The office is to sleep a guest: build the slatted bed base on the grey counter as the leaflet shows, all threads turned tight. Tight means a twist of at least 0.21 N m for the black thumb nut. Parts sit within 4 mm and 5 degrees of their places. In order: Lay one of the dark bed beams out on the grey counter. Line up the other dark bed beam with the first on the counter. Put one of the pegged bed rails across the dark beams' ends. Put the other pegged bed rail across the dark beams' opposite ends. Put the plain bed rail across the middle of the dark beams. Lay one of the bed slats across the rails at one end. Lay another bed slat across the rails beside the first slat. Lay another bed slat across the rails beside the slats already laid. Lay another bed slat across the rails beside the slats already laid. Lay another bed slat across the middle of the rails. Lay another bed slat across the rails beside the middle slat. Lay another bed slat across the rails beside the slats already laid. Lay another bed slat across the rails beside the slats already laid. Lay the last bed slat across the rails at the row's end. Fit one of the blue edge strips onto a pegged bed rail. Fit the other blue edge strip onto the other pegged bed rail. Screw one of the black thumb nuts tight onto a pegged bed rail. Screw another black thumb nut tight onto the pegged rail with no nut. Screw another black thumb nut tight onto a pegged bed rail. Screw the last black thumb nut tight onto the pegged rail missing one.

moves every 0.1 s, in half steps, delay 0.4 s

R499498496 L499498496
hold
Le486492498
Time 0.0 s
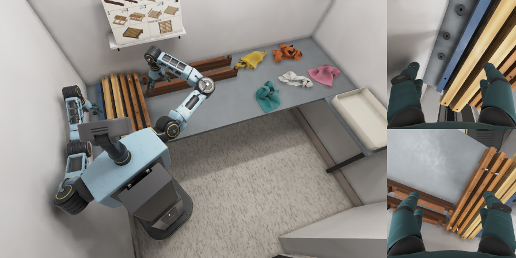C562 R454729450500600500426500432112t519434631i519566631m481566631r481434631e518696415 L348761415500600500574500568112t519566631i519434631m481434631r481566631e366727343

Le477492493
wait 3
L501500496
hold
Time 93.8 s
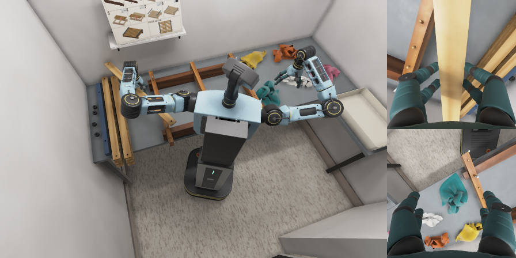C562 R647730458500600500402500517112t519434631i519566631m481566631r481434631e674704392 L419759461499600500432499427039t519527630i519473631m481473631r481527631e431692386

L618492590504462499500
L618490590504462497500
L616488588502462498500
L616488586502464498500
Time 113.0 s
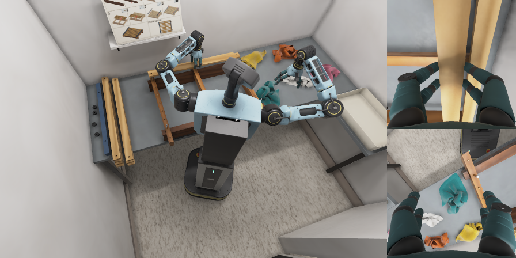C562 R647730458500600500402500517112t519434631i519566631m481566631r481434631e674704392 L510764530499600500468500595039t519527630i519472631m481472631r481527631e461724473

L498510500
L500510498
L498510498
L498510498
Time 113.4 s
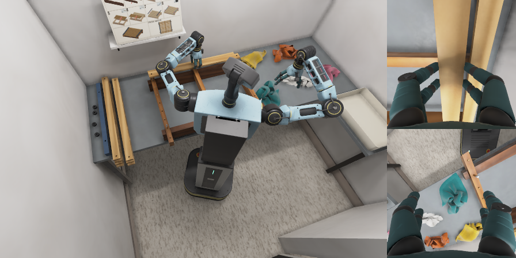C562 R647730458500600500402500517112t519434631i519566631m481566631r481434631e674704392 L510766531499600500468500595039t519527630i519472631m481472631r481527631e461725473

L498510498
L500508498
hold
hold
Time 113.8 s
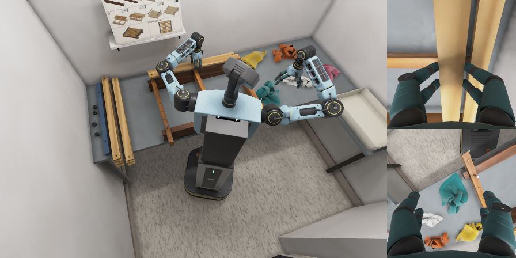C562 R647730458500600500402500517112t519434631i519566631m481566631r481434631e674704392 L510768531499600500468500595039t519527630i519472631m481472631r481527631e462725473

hold
hold
L497510496
L497524496
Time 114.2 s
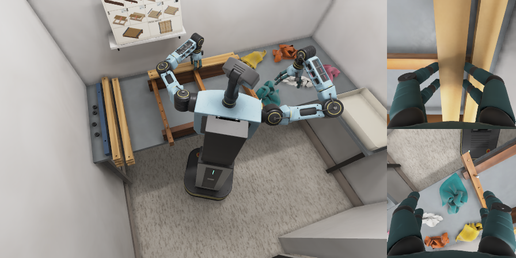C562 R647730458500600500402500517112t519434631i519566631m481566631r481434631e674704392 L510770531499600500468500595039t519527630i519472631m481472631r481527631e461726473

L497534496500500498500
L497538496
L497538496
L497538496t500485496i500526491m500525491r500476492
L497536496t500495499i500509498m500509498r500492498
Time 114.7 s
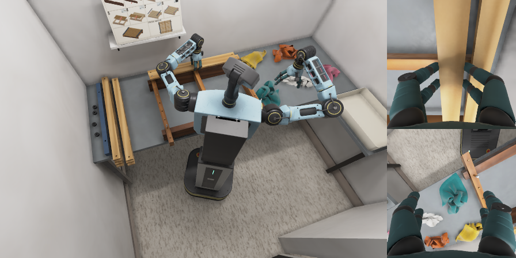C562 R647730458500600500402500517112t519434631i519566631m481566631r481434631e674704392 L510772531499600500468500595039t519527630i519472631m481472631r481527631e461727473

Lt500501500i500498500m500498500r500501500
Lt500503500i500496500m500497500r500503500
Lt500505500i500495500m500496500r500505500
Lt500506500i500494500m500494500r500507500
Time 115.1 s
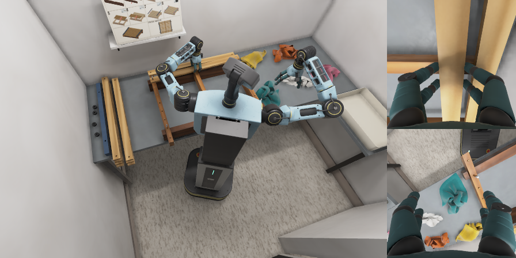C562 R647730457500600500402500517112t519434631i519566631m481566631r481434631e674704392 L510775531501600501468500595039t519528630i519473631m481473630r481528631e460729472

Lt500506501i500494501m500494501r500507501
Lt500505501i500494501m500494501r500507501
Lt500504501m500495501
Lt500503500i500496500r500505500
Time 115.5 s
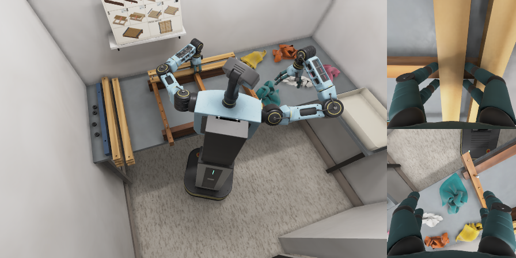C562 R647730458500600500402500517112t519434631i519566631m481566631r481434631e674704392 L510779530500600500468500595045t519531630i519469631m481470630r481530630e461730472

Li500497500r500503500
Lt500501500i500499500m500499500r500501500
Lt500495499i500508499m500507499r500492499
Lt500490499i500516498m500515498r500484498
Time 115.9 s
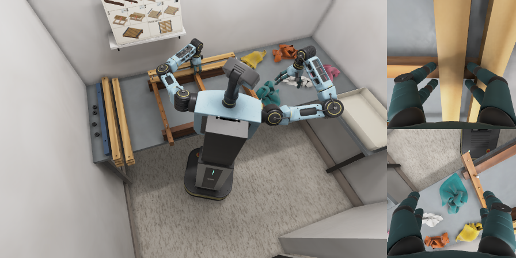C562 R647730458500600500402500517112t519434631i519566631m481566631r481434631e674704392 L510779530500600500468500595055t519536631i519465631m481465631r481535631e461730472

Lt500485498i500522496m500522496r500478496
L498490498t500492499i500512498m500512498r500487498
L498468498i500507499m500508499r500492499
L491444493500496500500t500498500i500504500m500504500r500495500
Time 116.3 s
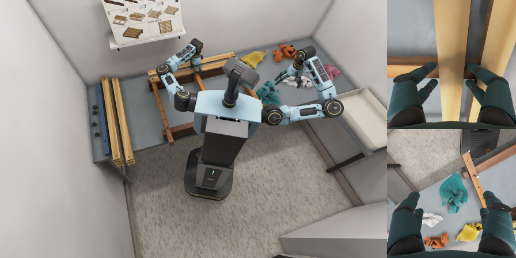C562 R647730458500600500402500517112t519434631i519566631m481566631r481434631e674704392 L510779530500600500468500595053t519535631i519466631m481466631r481535631e461730472

L480430485500492500500t500503501i500496501m500497501r500502501
L455432468500484500500e457472482
L426440448500474500500r500502500
L399456432500466500500t500504500i500495500m500495500r500505500
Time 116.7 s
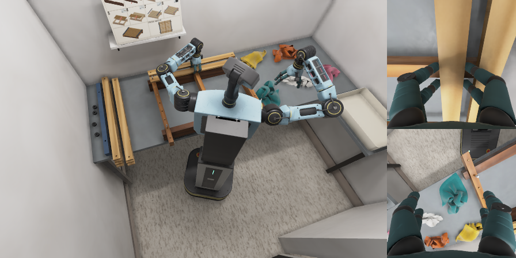C562 R647730458500600500402500517112t519434631i519566631m481566631r481434631e674704392 L509777531500600499468500595041t519529630i519472630m481472631r481529630e461730472

L384472424500464500500m500495500
L395484430498468500500
L430494451
hold
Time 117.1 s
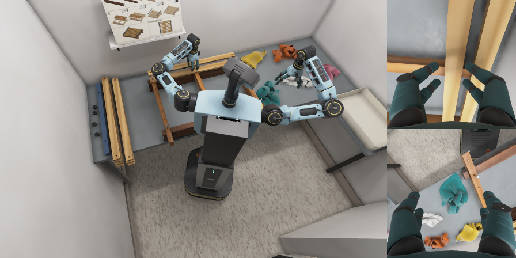C562 R648730458500600500402500517112t519434631i519566631m481566631r481434631e674704392 L502767525500600500459500591047t519532631i519469631m481470631r481531631e455726469

L491500491498496500500
hold
hold
hold
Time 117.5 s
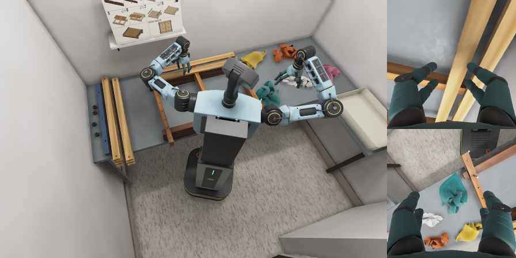C562 R647730458500600500402500517112t519434631i519566631m481566631r481434631e674704392 L487764515500600501445500584053t519535631i519466631m481465631r481535631e440724458

L477500483500494500500
L455502468500486500500
L424506450500478500500
L404506435500472500500
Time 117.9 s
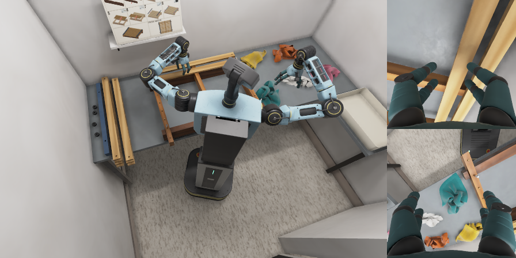C562 R647730458500600500402500517112t519434631i519566631m481566631r481434631e674704392 L487764515500600500444500583054t519535631i519466631m481465631r481535631e439724457

L390508427500468500500
L384508424500466500500
L382510422500464500500
L382510422498464500500
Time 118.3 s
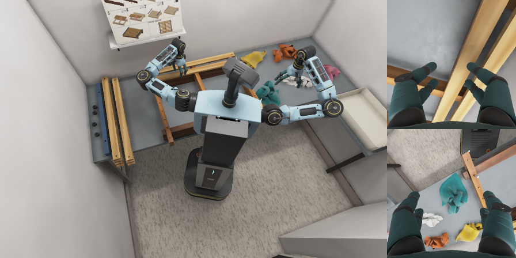C562 R647730458500600500402500517112t519434631i519566631m481566631r481434631e674704392 L481765512500600500439500580054t519535631i519466631m481465631r481535631e435723451

L382512422498464500500
L380512424498466500500
L380514426500466500500e495460396
L380514426500464500500e502466403
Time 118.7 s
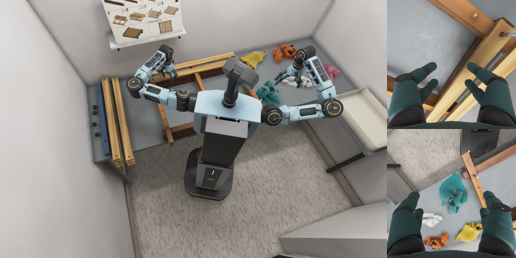C562 R647730458500600500402500517112t519434631i519566631m481566631r481434631e674704392 L463766500500600501426500567054t519535631i519466631m481465631r481535631e425717433

L380516426500464500500
L378518427498464502500
L379518429498464502500
L379520429498464502500
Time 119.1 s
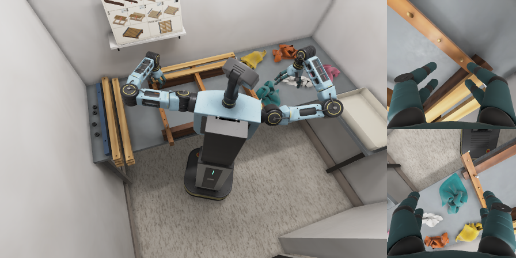C562 R647730458500600500402500517112t519434631i519566631m481566631r481434631e674704392 L441769486501600500413500549054t519535631i519466631m481465631r481535631e422709414

L379522431500464502500
L379524431500464502500
L379524431500466502500
L379524431500466502500e503504481
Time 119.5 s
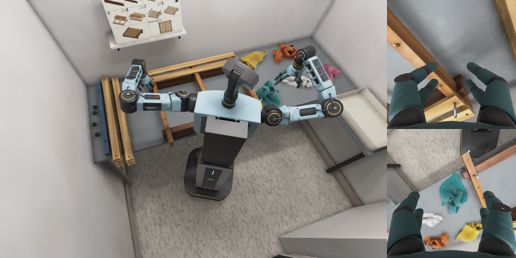C562 R647730458500600500402500517112t519434631i519566631m481566631r481434631e674704392 L422772475501600500405501530054t519535631i519466631m481465631r481535631e424705400

L379524431500464502500e500510488
L379524431498464502500
L379526431498464502500
L381526430500466502500
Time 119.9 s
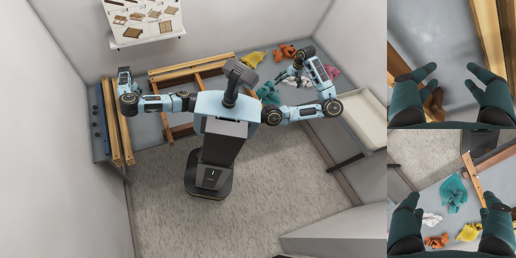C562 R647730458500600500402500517112t519434631i519566631m481566631r481434631e674704392 L402776464501600500401501511054t519535631i519466631m481465631r481535631e426702394

L383524430500466502500
L387522433500466502500
L405518443498472502500
L425516456498478502500
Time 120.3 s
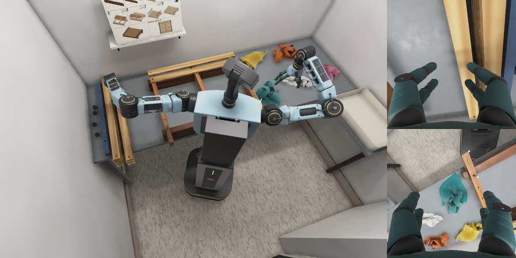C562 R647730458500600500402500517112t519434631i519566631m481566631r481434631e674704392 L382780452501600500400501491054t519535631i519466631m481465631r481535631e425704393

L454516474498486502500
L478516487
L493514497
L500510500
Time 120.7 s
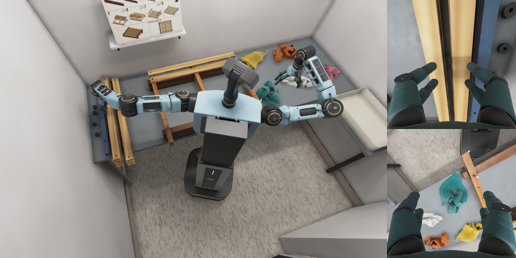C562 R647730458500600500402500517112t519434631i519566631m481566631r481434631e674704392 L365784442501600500404501473054t519535631i519466631m481465631r481535631e424708397

L502506500
hold
hold
hold
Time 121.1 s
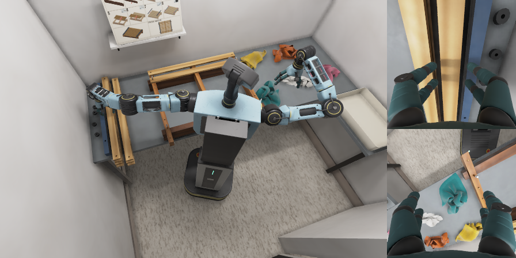C562 R647730458500600500402500517112t519434631i519566631m481566631r481434631e674704392 L360786440500600500405500469054t519535631i519466631m481465631r481535631e423711401

hold
hold
L502498500
L504498501
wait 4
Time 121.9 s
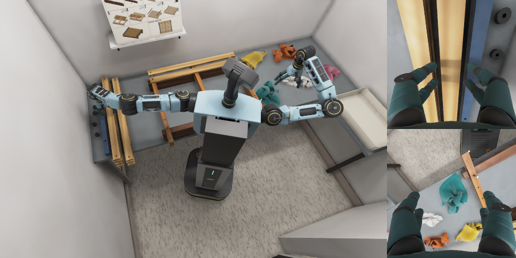C562 R647730458500600500402500517112t519434631i519566631m481566631r481434631e674704392 L360787440500600500405500469054t519535631i519466631m481465631r481535631e423711401

L502514498
L502528500
L502540500
L502540500
L500528500
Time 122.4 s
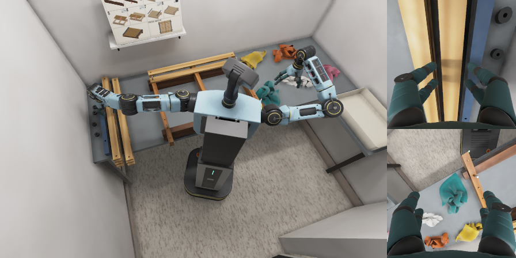C562 R647730458500600500402500517112t519434631i519566631m481566631r481434631e674704392 L361787440500600500405500469054t519535631i519466631m481465631r481535631e423711401

hold
L502504498
L502500498t500494500i500505500m500505500r500495500
Lt500490500
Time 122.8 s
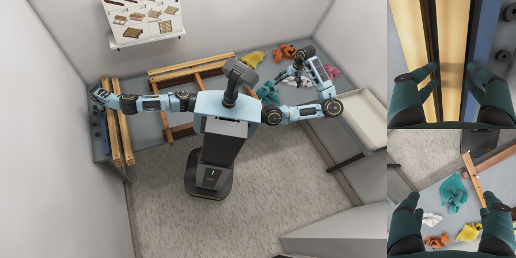C562 R647730458500600500402500517112t519434631i519566631m481566631r481434631e674704392 L361793440500600500405500469054t519535631i519466631m481465631r481535631e422713402

Lt500495500i500505500m500505500r500495500
Lt499500500i500505500m500505500r500495500
Lt500502500i500501500m500502500r500495500
Lt500499500i500501500r500499500
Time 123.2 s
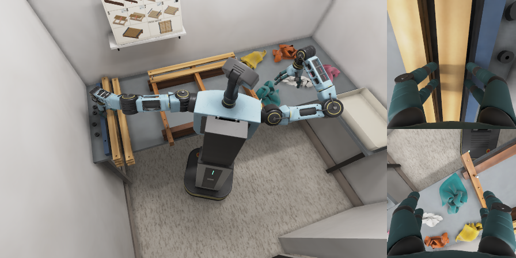C562 R647730458500600500402500517112t519434631i519566631m481566631r481434631e674704392 L361795440500600500405500469049t519532631i519467631m481467631r481533631e422714403

Lt500487497i500518495m500518495r500482495
Lt500475492i500535486m500535486r500466486
Lt500470487i500544477m500544477r500457477
Lt500473490i500540481m500541480r500460481
Lt500476491i500538483m500538482r500463483
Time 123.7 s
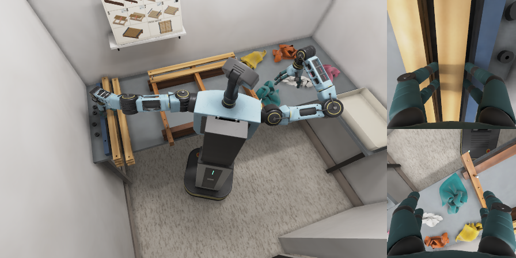C562 R647730458500600500402500517112t519434631i519566631m481566631r481434631e674704392 L361795440500600500405500469043t519530631i519470631m481470631r481529631e422714403

Lt500477492i500536484m500537484r500465485
Lt500478493i500535485m500535485r500467486
Lt500479493i500534486
Lm500534486r500468487
L505484495i500533486m500533486
L511460490500502500500
L530432482500506500500
L557410472502512500500
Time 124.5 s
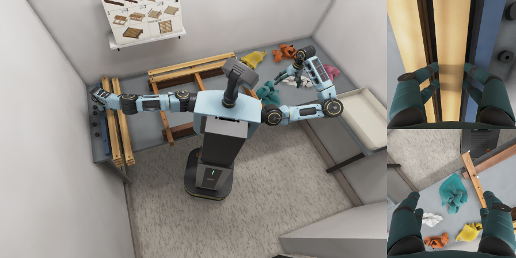C562 R647730458500600500402500517112t519434631i519566631m481566631r481434631e674704392 L361795440500600500405500469039t518527630i519472631m481472631r481527630e422714403

L582400466502518500500
L603400469500524500500
L616408479500528500500
L627418496500532500500
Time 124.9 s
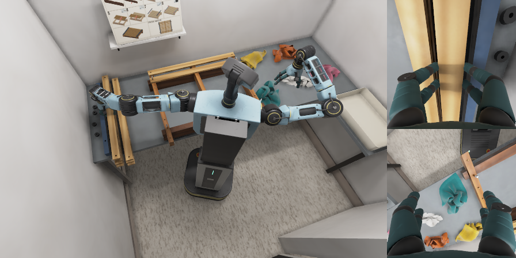C562 R647730458500600500402500517112t519434631i519566631m481566631r481434631e674704392 L363789439500600499404500470039t518527630i519472631m481472631r481527630e423711399

L632430515500534498500t500480494i500533487r500469488
L634442535500538498500
L633452552500538498500
L629462566500538498500
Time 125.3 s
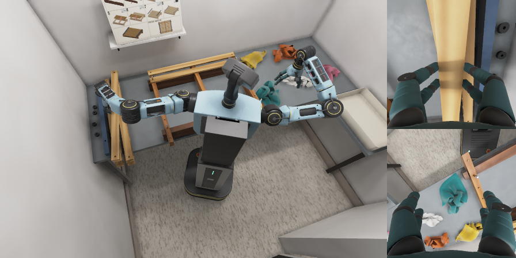C562 R647730458500600500402500517112t519434631i519566631m481566631r481434631e674704392 L379773435499600500401499483039t518527630i519472631m481472631r481527630e430701383

L626470575500538498500
L625476581499538496500
L623480585499538496500
L622484588499538496500
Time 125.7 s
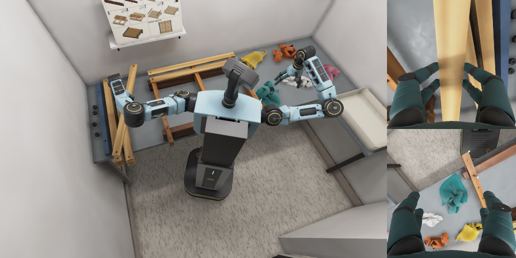C562 R647730458500600500402500517112t519434631i519566631m481566631r481434631e674704392 L400764441498600500400498503039t518527630i519472631m481472631r481527630e436694375

L622486589500538498500
L622488589502538498500
L624490589502538498500
L625490585502538498500
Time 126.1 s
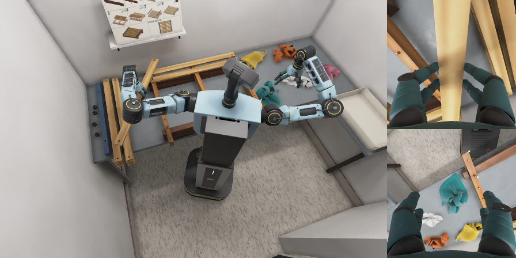C562 R647730458500600500402500517112t519434631i519566631m481566631r481434631e674704392 L419760454498600499403499524039t518527630i519472631m481472631r481527630e435693379

L629492580500538498500
L630492576500538498500
L634494572502538498500
L635496567502538498500
